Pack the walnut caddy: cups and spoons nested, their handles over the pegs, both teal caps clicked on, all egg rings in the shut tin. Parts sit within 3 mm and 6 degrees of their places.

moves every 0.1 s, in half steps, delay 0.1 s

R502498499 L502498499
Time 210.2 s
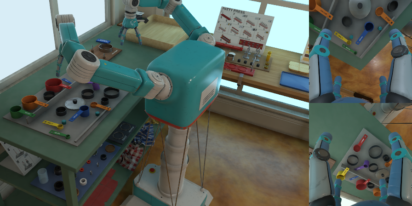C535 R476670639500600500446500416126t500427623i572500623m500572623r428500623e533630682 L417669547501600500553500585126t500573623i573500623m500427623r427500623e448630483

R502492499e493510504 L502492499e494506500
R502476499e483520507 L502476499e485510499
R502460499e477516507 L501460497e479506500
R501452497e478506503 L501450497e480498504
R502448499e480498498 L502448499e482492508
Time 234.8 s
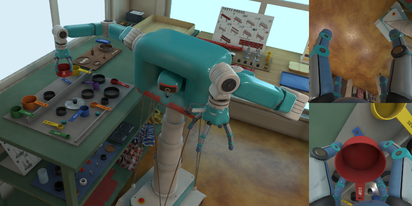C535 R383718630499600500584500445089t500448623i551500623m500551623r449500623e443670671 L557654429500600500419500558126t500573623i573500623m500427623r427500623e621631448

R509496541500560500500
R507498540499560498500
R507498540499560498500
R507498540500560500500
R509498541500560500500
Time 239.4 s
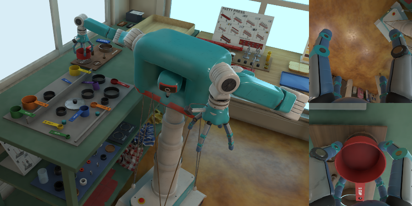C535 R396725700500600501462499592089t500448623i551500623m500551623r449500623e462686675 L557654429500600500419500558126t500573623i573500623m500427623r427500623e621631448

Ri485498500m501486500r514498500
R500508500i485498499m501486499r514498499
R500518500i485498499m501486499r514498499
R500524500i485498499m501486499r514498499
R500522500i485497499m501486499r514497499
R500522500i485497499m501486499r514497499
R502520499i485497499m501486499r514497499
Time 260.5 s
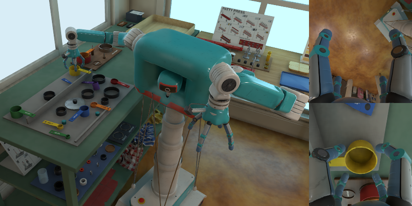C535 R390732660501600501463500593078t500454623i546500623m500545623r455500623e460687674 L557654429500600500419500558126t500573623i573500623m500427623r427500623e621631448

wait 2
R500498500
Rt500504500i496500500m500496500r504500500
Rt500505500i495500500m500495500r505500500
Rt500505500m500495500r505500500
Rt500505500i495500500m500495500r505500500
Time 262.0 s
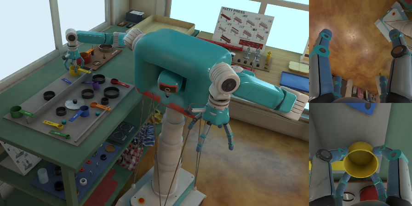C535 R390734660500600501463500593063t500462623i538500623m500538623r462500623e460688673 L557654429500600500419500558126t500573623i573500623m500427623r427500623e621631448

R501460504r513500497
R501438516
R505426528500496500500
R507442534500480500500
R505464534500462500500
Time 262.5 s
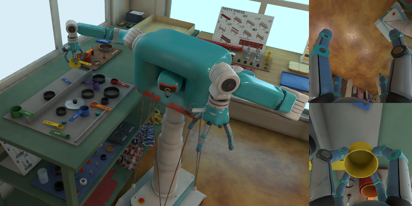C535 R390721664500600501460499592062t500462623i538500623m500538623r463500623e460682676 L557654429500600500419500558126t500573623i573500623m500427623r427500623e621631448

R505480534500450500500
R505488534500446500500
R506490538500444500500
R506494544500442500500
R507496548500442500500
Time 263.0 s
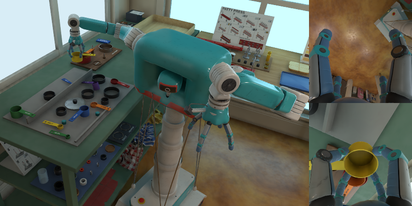C535 R392717674500600500422500562062t500462623i538500623m500538623r463500623e462676679 L557654429500600500419500558126t500573623i573500623m500427623r427500623e621631448

R508498550500444500500
R506498553502444499500
R506498553502442499500
R508498552500442500500
R508498552500444500500
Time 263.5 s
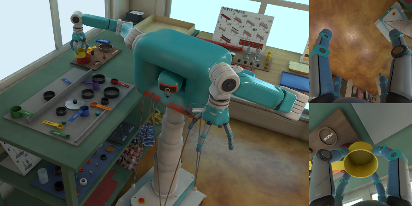C535 R394717688500600501401500513062t500462623i538500623m500538623r463500623e465671681 L557654429500600500419500558126t500573623i573500623m500427623r427500623e621631448

R508496552502444499500e496504499
R506496546502448499500e497502499
R505500536500460500500
R504498526500472500500
R502498514500484500500
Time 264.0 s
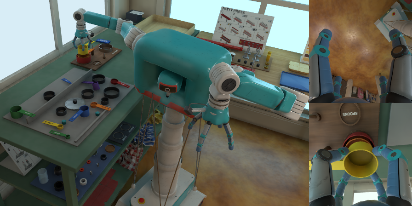C535 R395717700500600501405501468062t500462623i538500623m500538623r463500623e465670681 L557654429500600500419500558126t500573623i573500623m500427623r427500623e621631448

hold
hold
hold
hold
R502484499
R504470499
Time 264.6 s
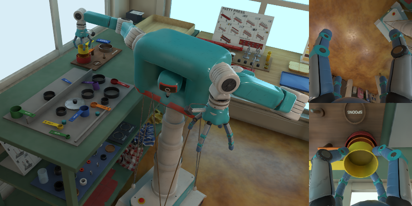C535 R396716701500600501407501464062t500462623i538500623m500538623r463500623e465669681 L557654429500600500419500558126t500573623i573500623m500427623r427500623e621631448

R517462493
R530464488
R534478489500502500500
R528490489
R517498493
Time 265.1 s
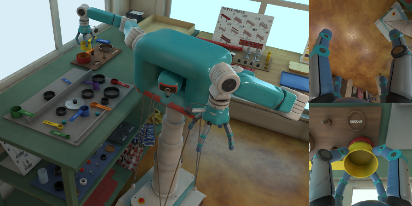C535 R402709699500600501406501465062t500462623i538500623m500538623r463500623e470667683 L558654429500600500419500558126t500573623i573500623m500427623r427500623e621631448

R506498498500500500500
hold
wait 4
R497498499
hold
hold
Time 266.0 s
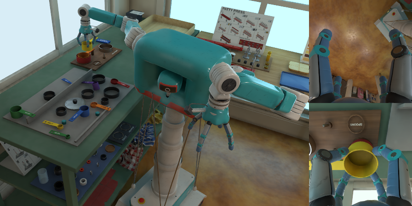C535 R403709698500600501406501465062t500462623i538500623m500538623r463500623e472667683 L557654429500600500419500558126t500573623i573500623m500427623r427500623e621631448

hold
R486516509
R471534516
R468542517
R475542512501498502500
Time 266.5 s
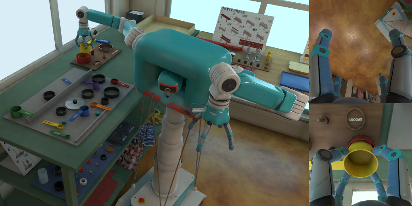C535 R398714700500600501406501465062t500462623i538500623m500538623r463500623e469668682 L557654429500600500419500558126t500573623i573500623m500427623r427500623e621631448

R487536506
R494528502
R498524501
R500520500
R503512501
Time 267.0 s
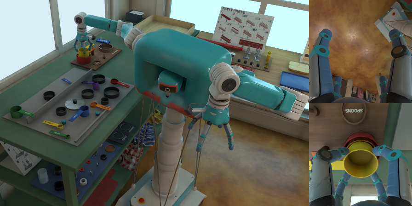C535 R396723701500600501407500464062t500462623i538500623m500538623r463500623e465673680 L557654429500600500419500558126t500573623i573500623m500427623r427500623e621631448

hold
R500498500
hold
R500498500
R502506499
R503514501500502500500
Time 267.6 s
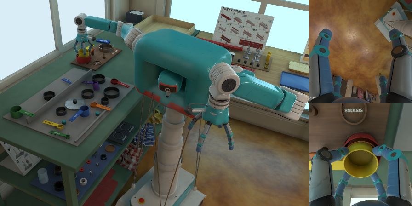C535 R396725701500600501407500464062t500462623i538500623m500538623r463500623e465673680 L557654429500600500419500558126t500573623i573500623m500427623r427500623e621631448

R501518502
R500516500
R500508500
hold
hold
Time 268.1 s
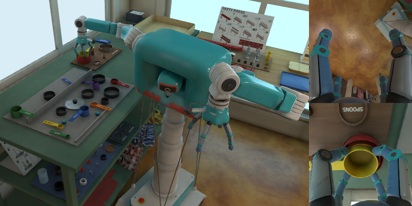C535 R396729701500600501406500465062t500462623i538500623m500538623r463500623e465676680 L557654429500600500419500558126t500573623i573500623m500427623r427500623e621631448

Rt500507498i490499498m501490498r510499498
Rt500502500i497500500m500497500r503500500
Rt500499500i501500500m500501500r499500500
Rt500498500i502500500m500502500r498500500
Rt500497500i503500500m500503500r497500500
Rt500496500i504500500m500504500r496500500
Rt500496500i504500500m500504500r496500500
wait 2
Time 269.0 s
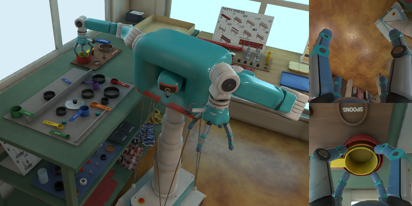C535 R396729701500600501406500465074t500456623i544500623m500544623r457500623e465675680 L557654429500600500419500558126t500573623i573500623m500427623r427500623e621631448

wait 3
R499480496t500502500i498500500m500498500r502500500
R497464490500498500500t500506499i492500499m500492499r508500499
R488466470500492500500t500501500i498500500m500498500r502500500
R480480452499480498500t500505499i493500499m500493499r507500499
R476490447499462498500t500501500i500500501m500500501r499500500 L498498501
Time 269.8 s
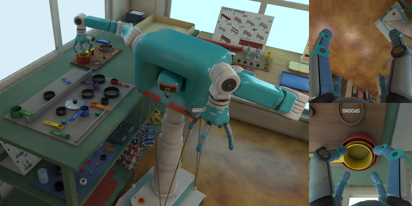C535 R395723698499600501407500463067t500459623i540500623m500540623r461500623e465673680 L558654429500600500419500558126t500573623i573500623m500427623r427500623e621631448

R478494446500448500500
R475496435500442500500t500499501
R469498422500440500500i501500500m500501500
R465498417500442500500
R465498417499442498500
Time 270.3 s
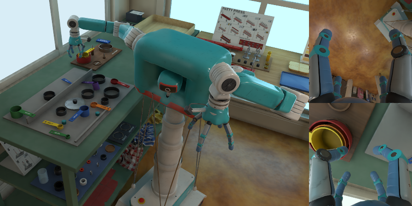C535 R387722680500600502434501424066t500460623i540500624m500540624r460500623e460673678 L557654429500600500419500558126t500573623i573500623m500427623r427500623e621631448

R464498415499440498500
R464498415500440500500
R465498417500442500500
R465498417500442500500
R465498417500442500500
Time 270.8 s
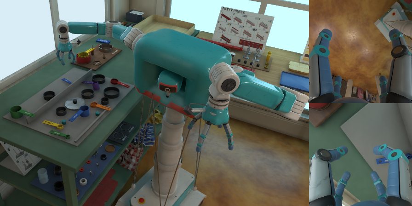C535 R377722657500600502485502401067t500460623i540500623m500540623r460500623e448672673 L557654429500600500419500558126t500573623i573500623m500427623r427500623e621631448

R465496417498442501500
R465496417497442499500
R465498417500442500500
R465498417500442500500
R465498417500440500500
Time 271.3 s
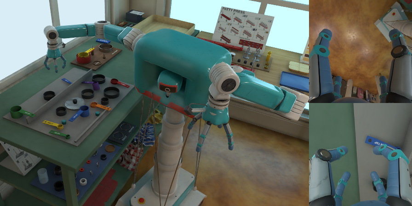C535 R368722634500600502540502408067t500460623i540500623m500540623r460500623e433669663 L557654429500600500419500558126t500573623i573500623m500427623r427500623e621631448

R465496417500440500500
R465496417498442501500
R465496417498442501500
R465498417500440500500
R465498417500442500500
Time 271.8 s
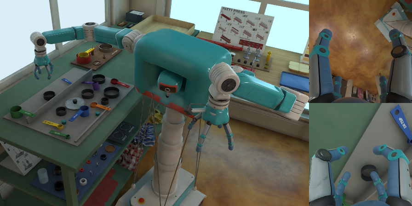C535 R358722610500600501583501444067t500460623i540500623m500540623r460500623e420668648 L557654429500600500419500558126t500573623i573500623m500427623r427500623e621631448

R464498415498442501500
R465496417498442501500
R469496422500444500500
R475496437500456500500
R482496457498470501500
